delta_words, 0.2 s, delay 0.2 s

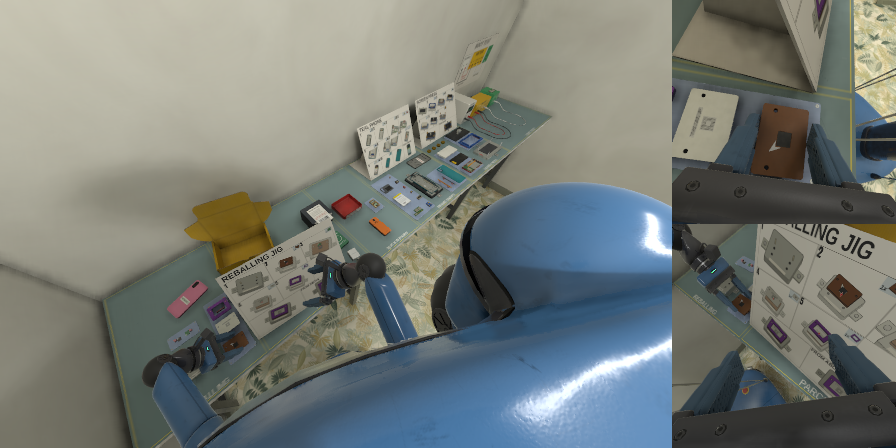R -76 665 256, -73 68 5, 6 0 100, 94. L -357 882 135, 49 77 41, 64 0 -77, 54. Base. Camera 1732, 0 80 60, 100 0 0

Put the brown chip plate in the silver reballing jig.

L up 9 tipaway 0 close 6 B500500500
